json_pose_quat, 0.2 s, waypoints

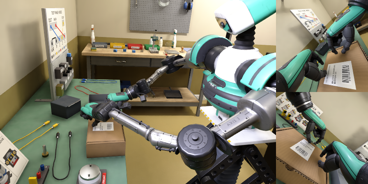R 508 -185 88, 42 4 -91, 90 10 42, 3, tips 14 35 123, 16 62 126, 6 44 74, -10 40 66, -21 39 60. L 573 -122 93, 19 -36 -91, -42 81 -41, 10, tips 13 -29 124, 15 -64 125, 6 -44 75, -10 -40 66, -21 -39 60. Base. Camera 512 679 570, -15 -91 -38, -99 14 6
{"right": {"position": [0.508, -0.185, 0.088], "rotation": [0.147, 0.652, 0.727, 0.156], "gripper": 0.003, "thumb": [0.014, 0.035, 0.123], "index": [0.016, 0.062, 0.126], "middle": [0.006, 0.044, 0.074], "ring": [-0.010, 0.040, 0.066], "little": [-0.021, 0.039, 0.060]}, "left": {"position": [0.573, -0.122, 0.093], "rotation": [0.051, -0.229, 0.951, -0.201], "gripper": 0.010, "thumb": [0.013, -0.029, 0.124], "index": [0.015, -0.064, 0.125], "middle": [0.006, -0.044, 0.075], "ring": [-0.010, -0.040, 0.066], "little": [-0.021, -0.039, 0.060]}, "base": [0.000, 0.000, 0.000]}

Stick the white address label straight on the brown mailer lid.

{"right": {"position": [0.521, -0.184, 0.082], "rotation": [0.148, 0.656, 0.723, 0.159], "gripper": 0.013, "thumb": [0.016, 0.025, 0.126], "index": [0.015, 0.062, 0.125], "middle": [0.006, 0.044, 0.075], "ring": [-0.010, 0.040, 0.065], "little": [-0.021, 0.039, 0.058]}, "left": {"position": [0.586, -0.121, 0.090], "rotation": [0.046, -0.231, 0.952, -0.196], "gripper": 0.016, "thumb": [0.015, -0.022, 0.125], "middle": [0.006, -0.043, 0.075], "little": [-0.021, -0.039, 0.059]}}
